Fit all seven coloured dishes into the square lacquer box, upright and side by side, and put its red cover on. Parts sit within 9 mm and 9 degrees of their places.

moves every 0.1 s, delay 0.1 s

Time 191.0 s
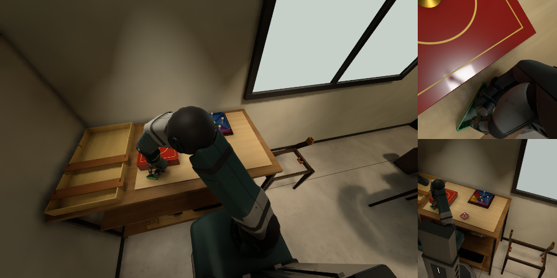C548 R424665339445580475572560534012t515529624i524556626m506556625e488548301

R500474500
R500470500
R500468501t500502500m500499499
R502468505500498500500
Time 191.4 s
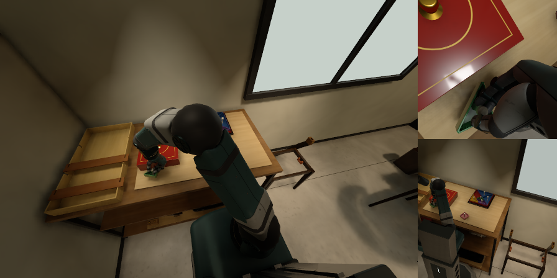C548 R424655339445580475572560534012t515530624i524557626m506557626e493543298

R509474519500492501500
R516481533501486501500
R521490545501482501500
R524497550502479501500
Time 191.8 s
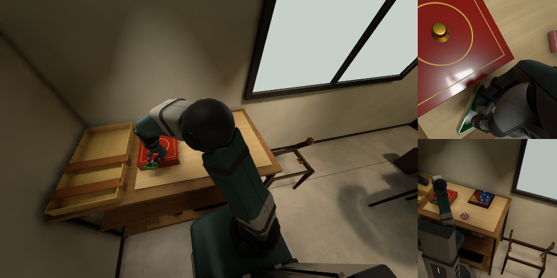C548 R429645349448580468566561544011t515531625i524557626m506557625e498542301

R525500552502477501500i500498499
R525500552503476501500
R525500552503476501500
R525500552503475500500
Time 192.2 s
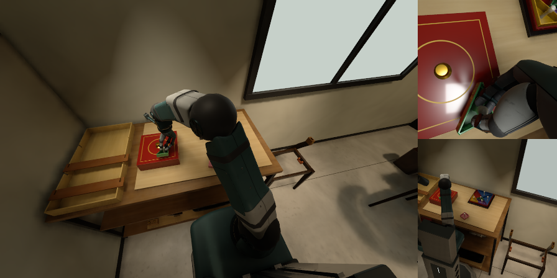C548 R440645370461580455548559565011t515531625i524557625m506557625e500547312

R524500551503475500500
R524500550503475500500
R523500548504474499500
R522500547504474499500
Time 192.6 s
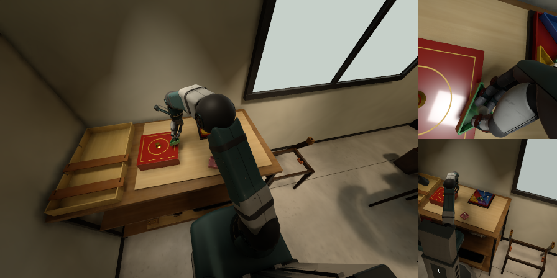C548 R450645391479583448522556580011t515531625i524557625m506557625e501555324

R521500546504474499500
R520501544503475498500
R518507537503479498500
R514514528503484499500
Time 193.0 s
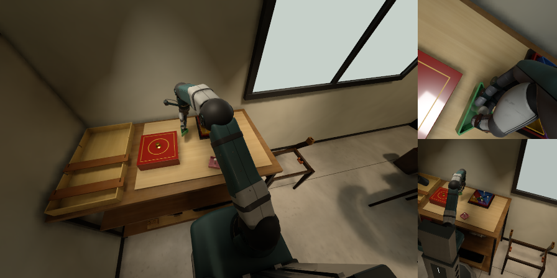C548 R460645409500585448492552585011t515531625i524556625m506557625e502567335

R507517515502490499500
R503518506
R501518501
R500517500
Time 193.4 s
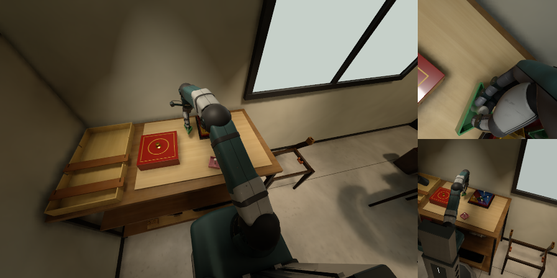C548 R463652415507586450483551584011t515531625i524556625m506557625e502573339

R500516500
R500516500
R500516500
R500516500
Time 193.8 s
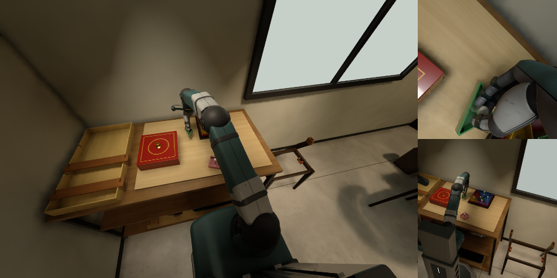C548 R463659415507586450483551584011t515531625i524556625m506557625e502576340

R500515499
R500513500
R500508500
R500503500
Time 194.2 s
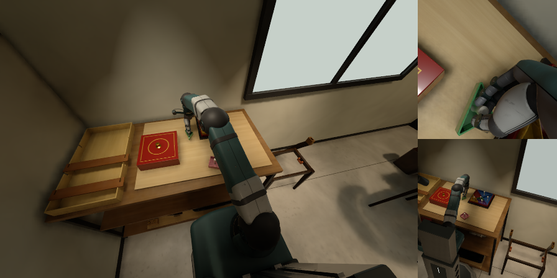C548 R463665415507586450483551584011t515531625i524556625m506557625e501578341

hold
hold
R500500500500500500500
Rt500501500i500499500
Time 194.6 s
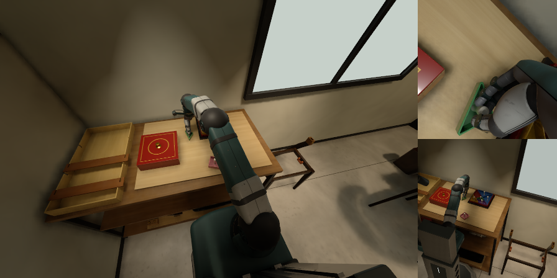C548 R463666415507586450483551584011t515531625i524556625m506556625e501577341

R500500501t500499500i500501500m500501500
Rt500497500i500503500m500504500
Rt500494500i500506500m500506500
Ri500509500m500508500
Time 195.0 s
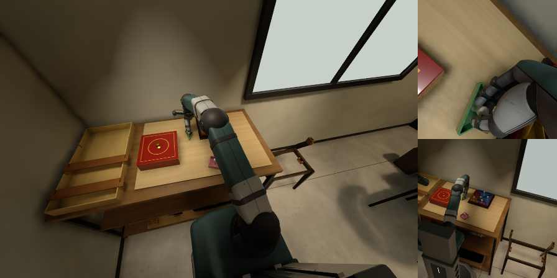C548 R463666415507586450483551584015t515529625i524558625m506558625e501578341

Rt500497500m500507501
Rt500502500m500507501
Rm500506501
R500500500m500507502
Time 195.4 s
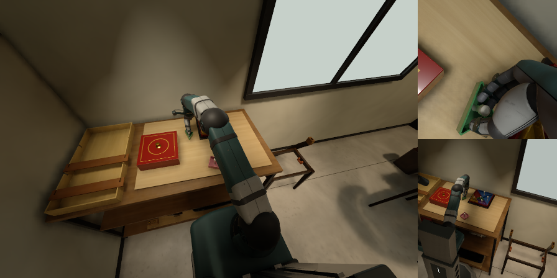C548 R463665416507586450483551585024t515526625i524566625m506563624e501578341

R499498501
R499491501
R500483500501500500500m501504501
R500477499504498502500m500501500
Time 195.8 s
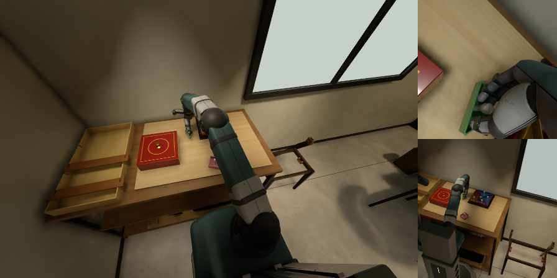C548 R463663416507586450483551585025t515527625i524566625m506569626e502576340

R500476498508496503500m500497500
R500482497514493505500m500496499
R501490496520491506500
R501495495523490507500
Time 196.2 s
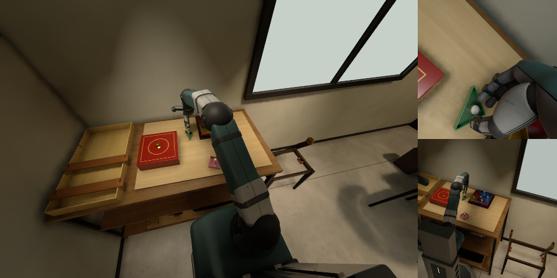C548 R463655415506593464474536590024t515527625i524566625m506566626e505562332

R501498494524490506500
R501499495521491504500
R501500496516494503500
R500500498508497502500
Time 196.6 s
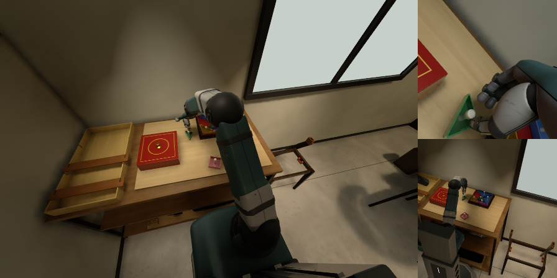C548 R463654415501600495460505592023t515528625i524566625m507566625e508552324

hold
R499500501500500500500
hold
R500501500
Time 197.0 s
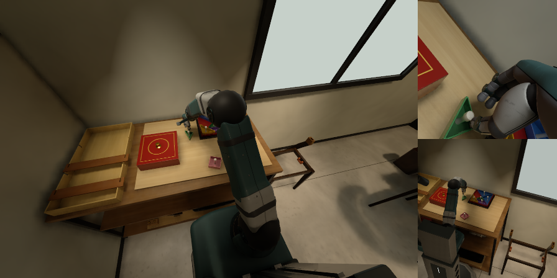C548 R463654415500600500459500591023t515528625i524566625m507566625e508552324

R500506500
R500511500
R500514501
R500515501
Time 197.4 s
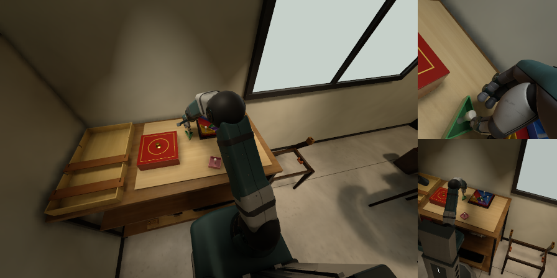C548 R463657415500600500459500591023t515528625i524566625m507566625e507554325

R500515501
R500513501
R500508500
R500503500
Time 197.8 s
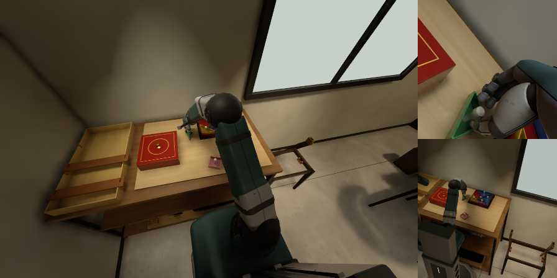C548 R463663415500600499459501591023t515528625i524566625m507566625e506556327

hold
hold
Rt500506500i500495500m500495500
hold
Rt500506500i500495500m500495500
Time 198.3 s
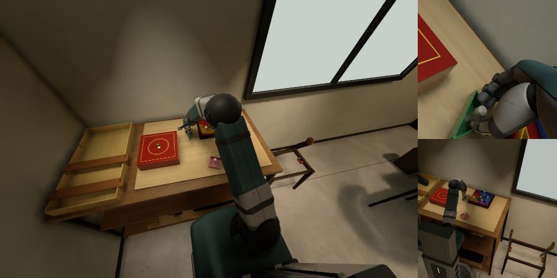C548 R463664415500600500459500591019t515530625i524564625m507564625e506556327

Rt500506500i500495500m500495500
Rt500500499i500495500m500495500
Ri500495500m500495500
Ri499494500m499500500
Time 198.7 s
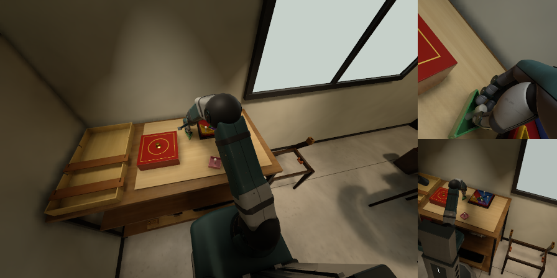C548 R463664415500600500459500591010t515534625i524558626m507558626e506556327

Ri499494500m500501500
Ri500498500m500499500
Rt501506499i499499499m500496499
Rt501506499
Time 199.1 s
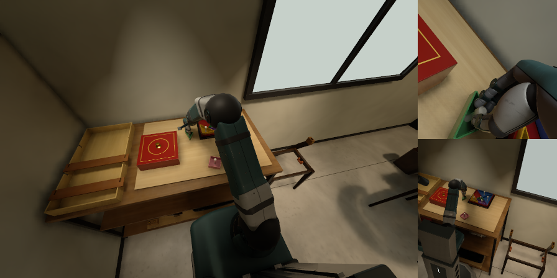C548 R463664415500600500459500591010t515531624i524554626m507557626e506556327

hold
Ri500498499
Ri500497499
hold
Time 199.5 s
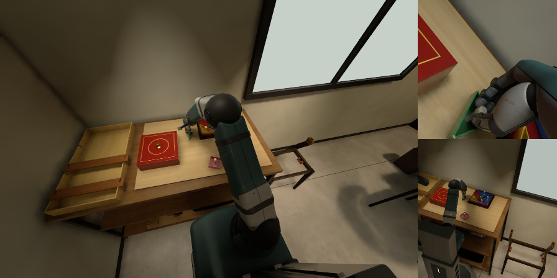C548 R463664415500600500459500591008t515533624i524555626m506556625e506556327

hold
hold
Rt500505499
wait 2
R500491499m500497499
